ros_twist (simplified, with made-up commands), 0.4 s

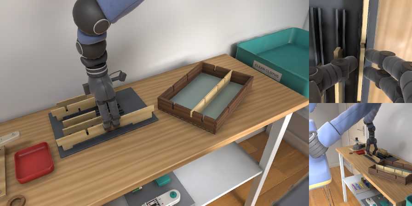R 674 159 909, -4 0 -100, -100 0 4, 9, tips 0 -16 177, 15 16 179, -15 15 179. Base. Camera 76 289 1425, 71 -36 -61, -48 -88 -4

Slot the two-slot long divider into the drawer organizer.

twist: {linear: {x: 0.001, y: -0.001, z: 0.030}, angular: {x: 0.00, y: 0.00, z: 0.00}}
gripper: {position: 0.000}
thumb: {thumb_x: 0.000, thumb_y: 0.018, thumb_z: -0.009}
index: {index_x: 0.000, index_y: -0.015, index_z: -0.008}
middle: {middle_x: 0.000, middle_y: -0.015, middle_z: -0.008}
cmd_vel: {linear: {x: 0.000, y: 0.000}, angular: {z: 0.000}}
